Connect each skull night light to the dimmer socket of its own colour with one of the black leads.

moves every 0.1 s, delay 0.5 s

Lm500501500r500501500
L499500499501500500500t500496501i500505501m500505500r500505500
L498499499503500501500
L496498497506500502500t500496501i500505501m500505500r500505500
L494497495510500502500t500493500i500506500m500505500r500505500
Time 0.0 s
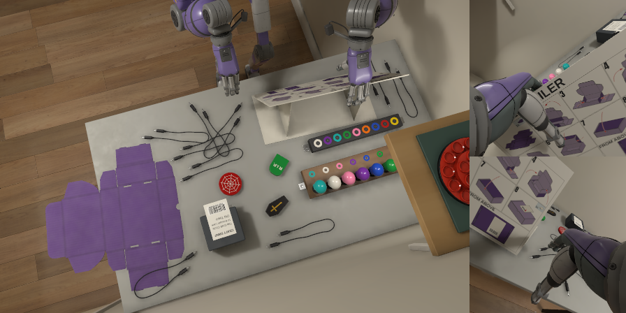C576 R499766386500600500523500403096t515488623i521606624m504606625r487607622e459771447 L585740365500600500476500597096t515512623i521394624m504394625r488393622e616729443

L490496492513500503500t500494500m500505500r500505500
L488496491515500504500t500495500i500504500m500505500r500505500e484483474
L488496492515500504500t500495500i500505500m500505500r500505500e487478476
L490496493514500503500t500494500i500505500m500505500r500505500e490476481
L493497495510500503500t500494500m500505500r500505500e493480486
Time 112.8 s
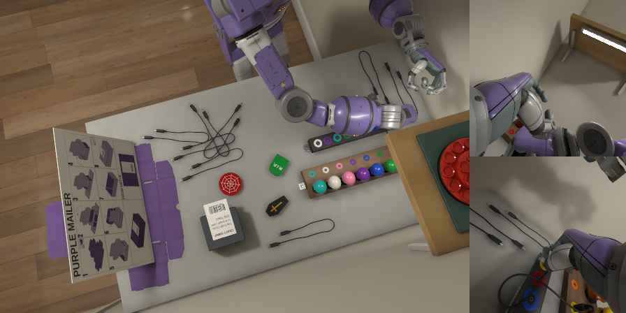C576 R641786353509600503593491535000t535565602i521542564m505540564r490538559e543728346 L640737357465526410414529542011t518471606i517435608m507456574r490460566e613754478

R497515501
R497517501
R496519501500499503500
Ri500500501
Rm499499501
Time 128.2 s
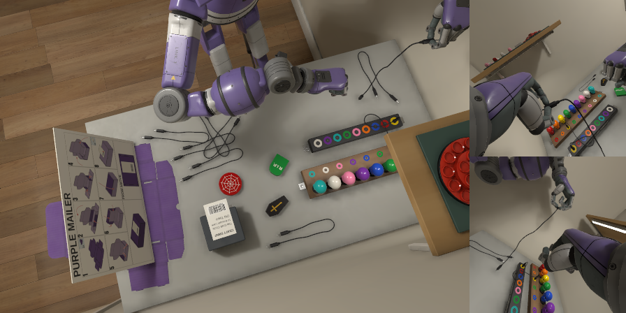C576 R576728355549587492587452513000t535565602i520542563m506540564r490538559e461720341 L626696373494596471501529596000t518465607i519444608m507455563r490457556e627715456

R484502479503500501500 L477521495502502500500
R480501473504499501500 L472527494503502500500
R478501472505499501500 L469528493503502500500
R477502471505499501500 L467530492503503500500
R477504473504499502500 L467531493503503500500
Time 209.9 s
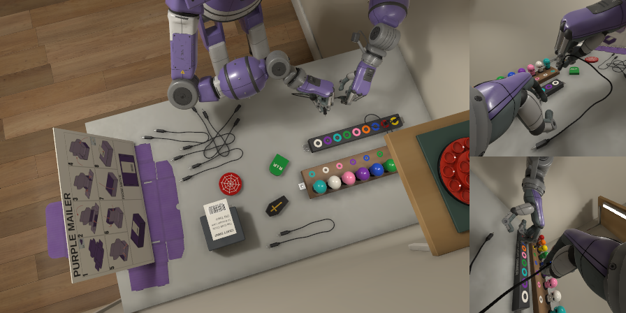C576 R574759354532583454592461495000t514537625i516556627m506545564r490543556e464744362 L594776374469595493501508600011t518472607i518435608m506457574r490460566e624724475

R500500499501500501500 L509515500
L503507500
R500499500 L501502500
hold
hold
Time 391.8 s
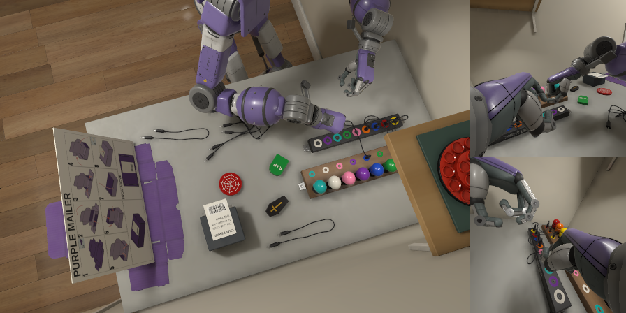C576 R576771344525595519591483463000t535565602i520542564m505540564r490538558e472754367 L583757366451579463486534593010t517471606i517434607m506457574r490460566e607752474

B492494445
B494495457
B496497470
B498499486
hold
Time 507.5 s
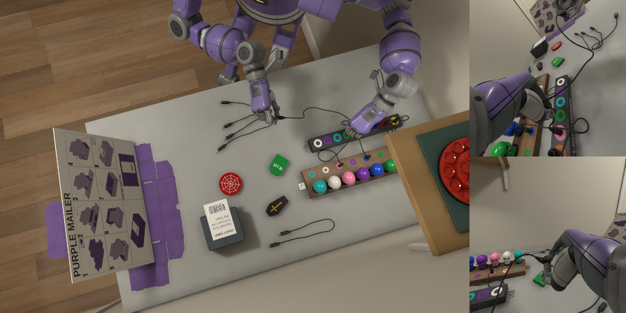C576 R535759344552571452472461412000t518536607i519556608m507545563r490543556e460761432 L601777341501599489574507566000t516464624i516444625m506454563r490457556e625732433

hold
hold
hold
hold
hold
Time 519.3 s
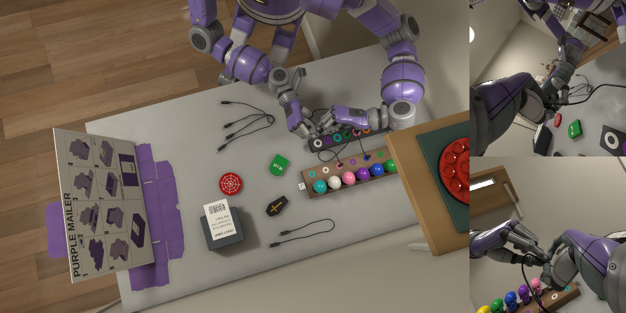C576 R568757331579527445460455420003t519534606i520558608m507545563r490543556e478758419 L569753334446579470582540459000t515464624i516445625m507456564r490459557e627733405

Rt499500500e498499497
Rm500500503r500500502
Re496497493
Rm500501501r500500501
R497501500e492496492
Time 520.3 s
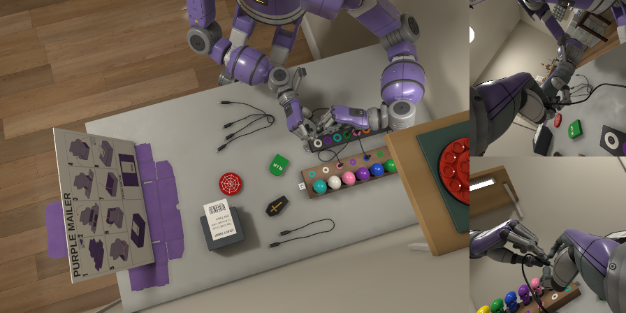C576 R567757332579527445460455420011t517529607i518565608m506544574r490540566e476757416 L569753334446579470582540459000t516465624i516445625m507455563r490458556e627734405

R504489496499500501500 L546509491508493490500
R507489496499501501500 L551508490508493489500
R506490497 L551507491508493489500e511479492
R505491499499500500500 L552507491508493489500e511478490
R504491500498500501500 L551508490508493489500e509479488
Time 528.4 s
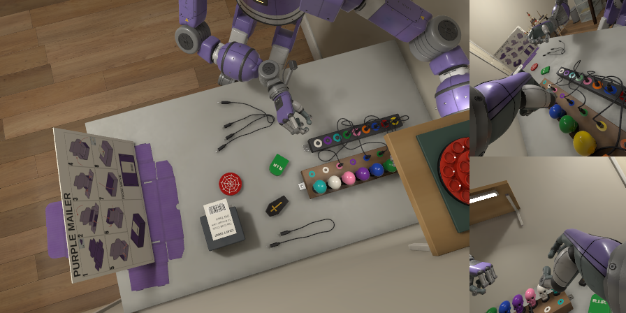C576 R559750334578527443461450423011t517529607i518565608m506544574r490540566e467757417 L628759313497600491600502493000t536432602i520459567m505461569r490463564e634704381

L479513526507490499500
L475513533508488499500t499500500
L474513535508488499500e502519538
L473515536508488499500e501515538
L473518533508488499500e499513533
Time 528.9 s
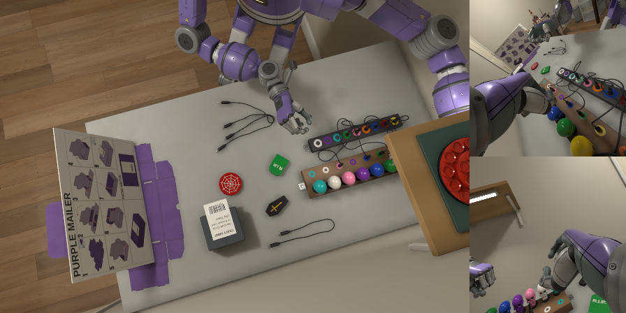C576 R559750334578527443461450423011t517529607i518565608m506544574r490540566e467757417 L625762317498600494600502499000t535434602i520458564m505460564r490463559e635708387

L474523532508488499500e498511530
L480527525507490499500e497509522
L487534517505492499500
L493531508503496500500
L497523503
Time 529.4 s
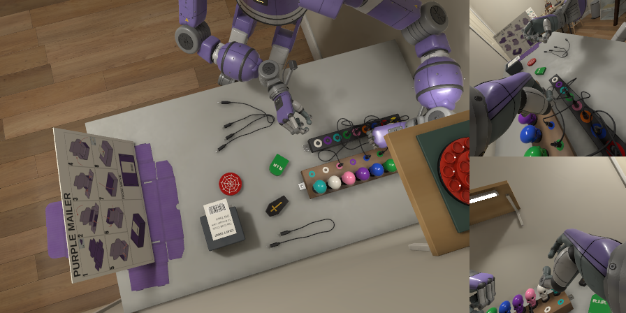C576 R559750334578527443461450423011t517529607i518565608m506544574r490540566e467757417 L612769335501600508598497520000t535435602i520458564m505460564r490463559e636718407

L500514501
L501510501
L501510501
L501510500
L501510501
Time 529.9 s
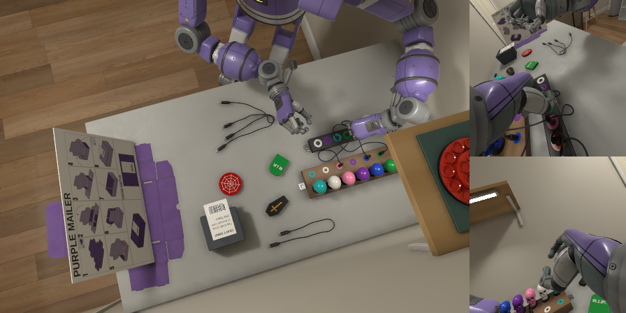C576 R559750334578527443461450423011t517529607i518565608m506544574r490540566e467757417 L604784345501599517594493533000t535434602i520458564m505460564r490463559e634723413

L501512502i501499500
L502514502i501499501
L502516502
L502516503
L503513504m500500502
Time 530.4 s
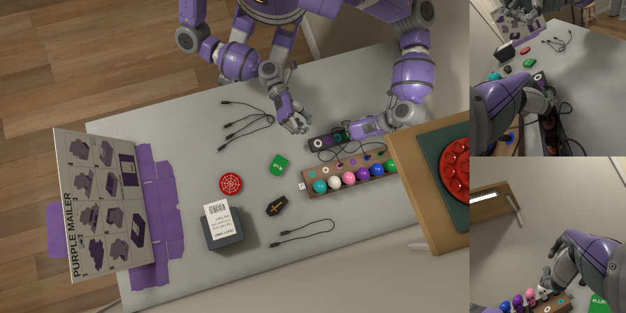C576 R559750334578527443461450423011t517529607i518565608m506544574r490540566e467757418 L604787345500599516594494533000t535435602i520458563m505460563r490463559e634724412

Li500500503
hold
hold
R500500499501501501500 L501499502501500499500i500500504m500500503
R497498499502501501500 L499484502500500500500
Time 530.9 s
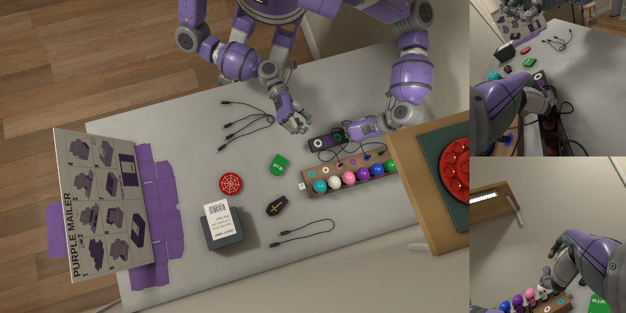C576 R559750334578527443461450423011t517529607i518565608m506544574r490540566e467757418 L603789344500599515594495533000t535435602i521457562m505460563r490463559e633725412

R490494498505502503500e489495493 L496466505499500502500i500501503
R480490498509504506500e483491489 L494456511499499502500i500501501
R469486497514507510500e477486484 L489468527499498504500i500500499m500500499
R462484496518509512500e475481479 L483487542499497507500m500500498
R463484497518508512500 L482501547498497508500
R468486498517507511500 L483505543498498508500i500500499
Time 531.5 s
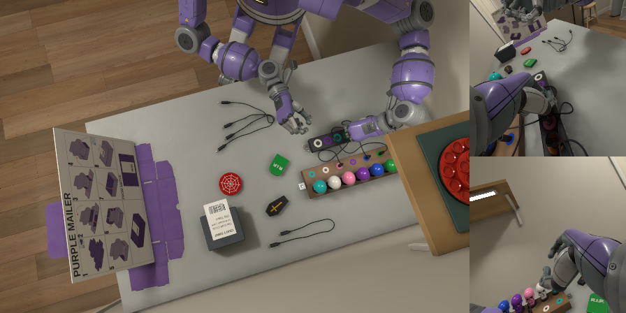C576 R558749334577529443460451422011t517529607i518565608m506544574r490540566e465756416 L603784344499599515594496534000t535435602i521458565m506460566r490463559e634723414

R476490498513505509500 L487503531499498506500
R486494498508503506500 L492499517
R494498498 L497499507
L500500502501500501500
R500500500
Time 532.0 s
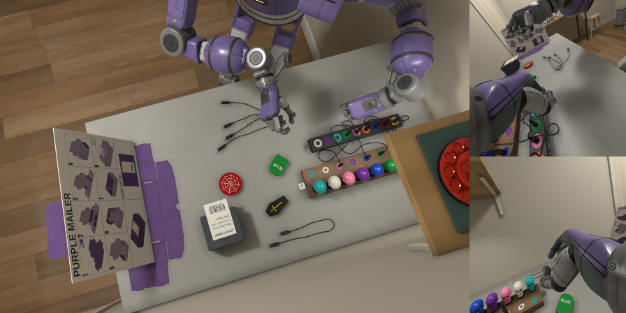C576 R540743332561557445457466416011t517529607i518565608m506544574r490540566e455748407 L595774362488599511592506538000t535435602i521458564m506460564r490463559e629725437

L500500500
Li500501500
Lt499506506i499506512m500500501
Lt499526519i500500540m500499503r500499501
Lt494552523i499470559m501499505r500499504
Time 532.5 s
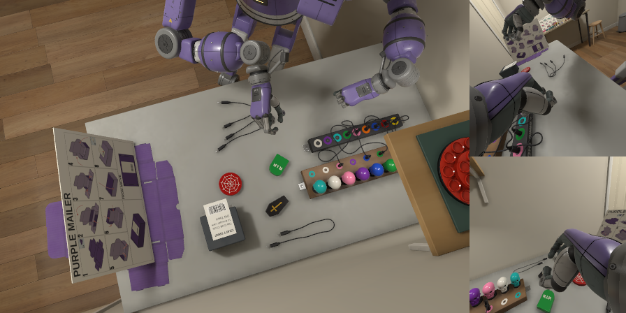C576 R534741332555567449456471415011t517529607i518565608m506544574r490540566e454745405 L592774369484598511591511539000t535435602i521458564m506460564r490463559e627725442

Lt487562515i497435548m501498508r500499505
Lt486552503i495436521r500499505
Lt486531497i496462500m500498505r500498504
Lt491513497i498487497
Li499497499
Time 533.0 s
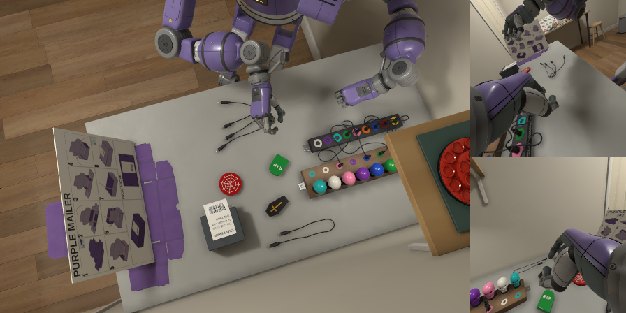C576 R534741332555566449456471415011t517529607i518565608m506544574r490540566e454745405 L592774369484598511591511539000t535460620i521459603m506459567r490462560e627725442

Lt498494501i500503501m500499501
R498502500500498502500 L497500500t499488501i499508501
R495503500501495504500 L492500498499499500500t500488501i500511502
R492504500501489508500e477485495 L479500493499497499500t500488500i500512500
R489504500501484511500e469477493 L466500488500495499500t500489500i500512500
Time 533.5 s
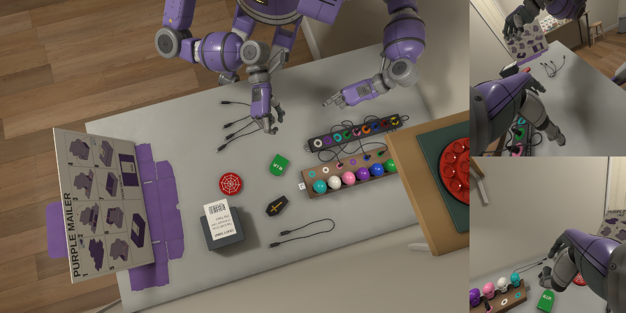C576 R534741332555566449456471415011t517529607i518565608m506544574r490540566e454745405 L592774369484598511591511539071t516512623i515395624m506457574r490460566e627725442

R485506499502481514500e465472493 L455499482500494498500t500488500i500511500
R481508499502479516500e463467493 L447499478499493498500t500487500i500512500
R478510499502478517500e463463495 L445498478499492498500t500489500i500512500
R475513499502478517500e465460497 L444498479499492498500t500491500i500512500
R473516498502478516500 L444499481499492498500t500492500i500512500e488526462
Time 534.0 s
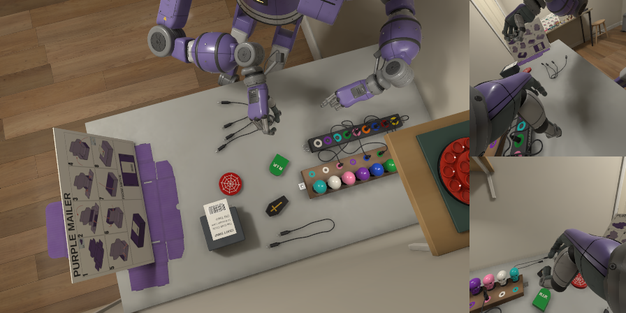C576 R531743332554573458472468409011t517529607i518565608m506544574r490540566e446740403 L584774366484598510590510543046t515495625i515411625m506456575r490460566e626727441

R472520497502478516500 L445500483499492498500t500491500i500508500e479532463
R471522497502479515500 L448500487499491498500t500495500i500506500
R471525497502480515500 L450501491499491498500t500496500i500504500
R471528496502481514500 L452502495499492499500t500498499i500504499
R471529496502481514500 L454502498499492498500t500492498i501509498m500500498r500500498e456530485
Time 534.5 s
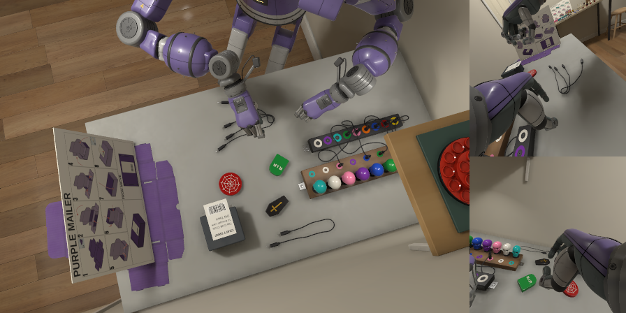C576 R519749333541589480519470407011t517529607i518565608m506544574r490540566e427721401 L555774355488599507584506555022t515479625i515429626m506456575r490460566e624737423

R471531495502482514500 L456503502499491498500t500498500i499500500m499500500r499500500e453528492
R472534495501483513500 L457504507499491498500i500498501e453524498
R473539495501483512500 L459506513499490497500m500500501r500500501e453520506
R475541495501485511500 L459506519499489497500i500498500
R480541496501490508500 L461508529499488497500
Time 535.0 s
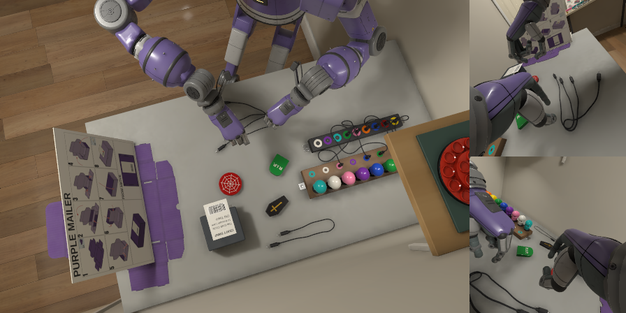C576 R503764331520598495558484420011t517529607i518565608m506544574r490540566e421703398 L529775351491600504574504567009t515471624i516437625m507456574r490460566e605754409

R487537498501495504500 L464510537499488496500e469507519
R493521499 L472509538499489496500e484503507
R498508500 L479508533499490497500e491502500
L485506522499493498500e492501498
L489504512499496499500e492501497
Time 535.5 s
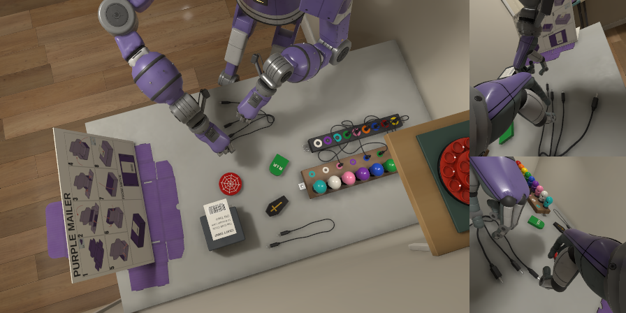C576 R488784329501600500579499438011t517529607i518565608m506544574r490540566e426705395 L507778360495600502560501580010t515471625i516436625m506456575r490460566e580764414

L495501504e496501497
hold
L500500500
hold
hold
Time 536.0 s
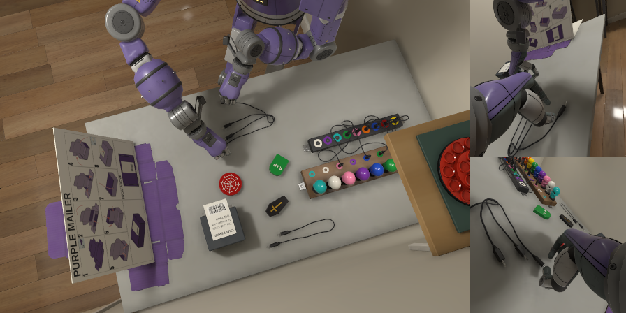C576 R486790329500600500580500439011t517529607i518565608m506544574r490540566e427709395 L496781374500600499547501588010t515471625i515435625m506456575r490460566e574765415

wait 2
R501502500
R502504500
R504508500
R506511500
R505513501
R503513501499500501500
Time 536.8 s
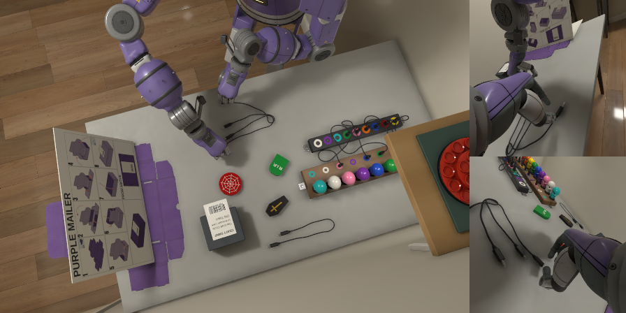C576 R487790329500600500579500439011t517529607i518565608m506544574r490540566e427709395 L496781374500600499547501588010t515471625i515435625m506456575r490460566e574765415

R501510500
R501506500
R500503500
hold
hold
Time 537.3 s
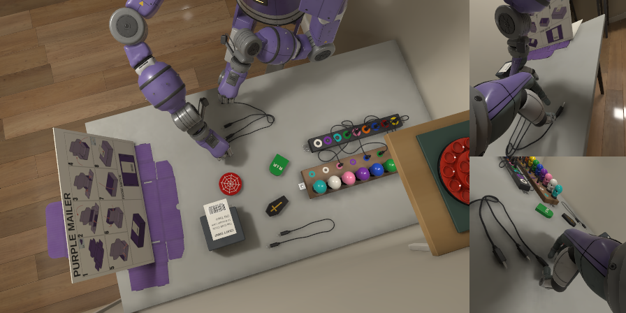C576 R489795329500600500580500439011t517529607i518565608m506544574r490540566e430713394 L496782374500600499547501588010t515471625i515435625m506456575r490460566e574765415

Rt500505500i500496501
hold
R499501501i500495501
R499501501i500495500
Rt500501500i500495500
Rt500502500i500495500
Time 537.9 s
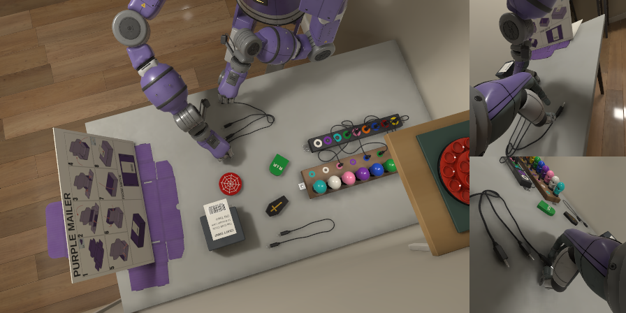C576 R489797329500600499579500439010t517529607i518564607m506544574r490540566e430713394 L496782374500600499547501588010t515471625i515435625m506456575r490460566e574765415

Rt500499499i500499499
Rt501503498i501496498m500500498r500501498
Rt501507496i501494496m500500497r500500497
R500500500t501508496i501493496m500500497
R500500500t501507497i501494498m500500497r500500497
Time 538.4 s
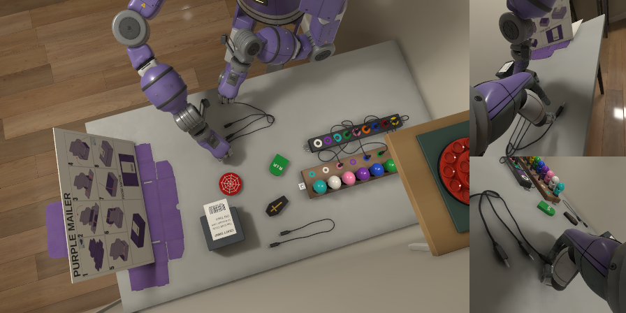C576 R489797329500600499579500439002t517534607i518558608m506544574r490540566e430713394 L496782374500600499547501588010t515471625i515435625m506456575r490460566e574765415

Rt500503499i500497499m500500497r500500497
Rt500502500i500497500m500500497
Rt500503499m500500497r500501498
Rt500502499
Rm501500500r500501500 L500501500
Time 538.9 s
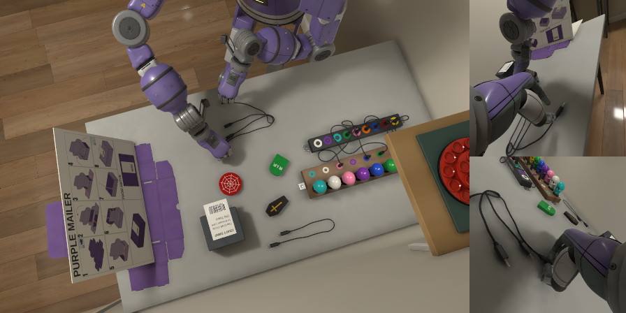C576 R489797329499600499580500439000t518535605i519557606m506544570r490540563e430713394 L496781374500600499547501588010t515471625i515435625m506456575r490460566e574765415

L499504500501499500500
L498508499501498500500
Rm499500501r500500501 L496513498500497500500
L495517499500497500500e501499499
L496518500501498500500e505499491
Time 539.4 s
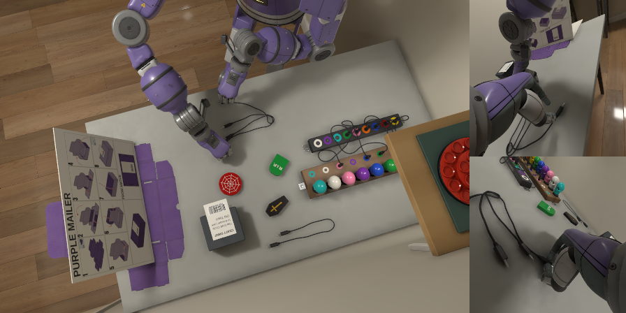C576 R489796329499600499580500439000t517535606i519556607m506544567r490541560e430713394 L496782374500600499547501588010t515471625i515435625m506456575r490460566e574765415

L498516499e507499488
L500512499500499500500e505500493
L500506500e503500499
L500502500
hold
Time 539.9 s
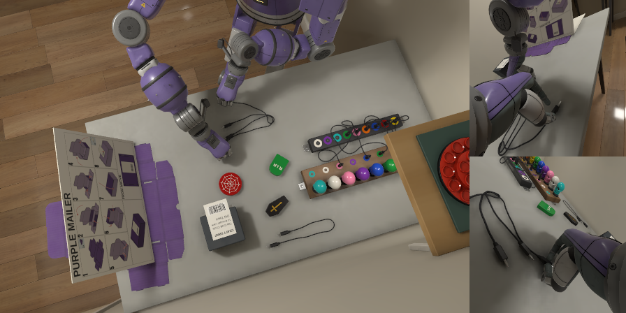C576 R489796329499600499580500439000t517535606i519556607m506544568r490541561e430713394 L494789374500600500543500590010t515471625i515435625m506456575r490460566e574765414

hold
Lt500494500i500504500
hold
Lt500494500i500504500
Lt500495500i501505500
Lt500495500
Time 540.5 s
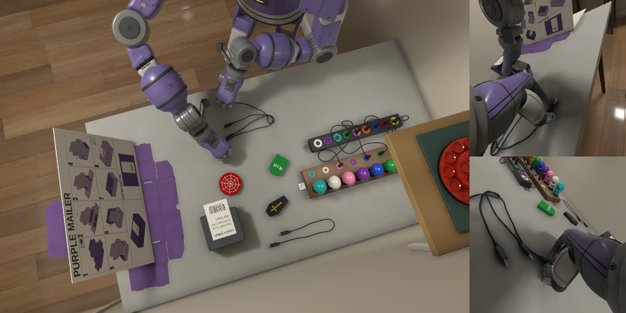C576 R489796329499600499580500439000t517535605i519556607m506544568r490541561e430713394 L494792374500600500542500591010t515471625i515435625m506456575r490460566e575765412

Lt500499500i500501500
Lt500495498i500504498m500500499r500500499
Lt501493497i501507497m500500497r500500497
hold
Lt500493498i501506499m500500497r500500497
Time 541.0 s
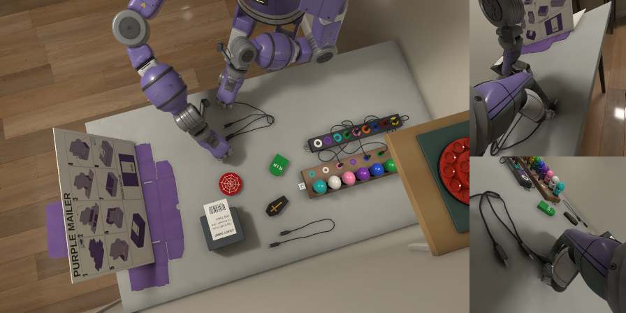C576 R489796329499600499580500439000t517535605i519556607m506544568r490541561e430713394 L494792374500600500542500591001t515464625i516440626m506456575r490460566e575765412

Lm500500497r500500497
Lm500500497r500499498
Lt501494498m500500497r500499498
R500498500
R499495499
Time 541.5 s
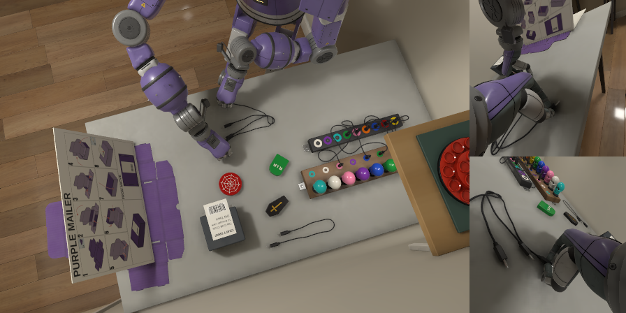C576 R489796329499600499580500439000t517535605i519556607m506544568r490541561e430713394 L494792374500600500542500591000t515462624i516442625m506456572r490460563e575765412

R497489498t501503499i501496498m500500501
R496481497t501504499
R493474496t501505499i501495497m500500499r500500499
R489470495i501494497
R486469494t501506498m500500498r500500498
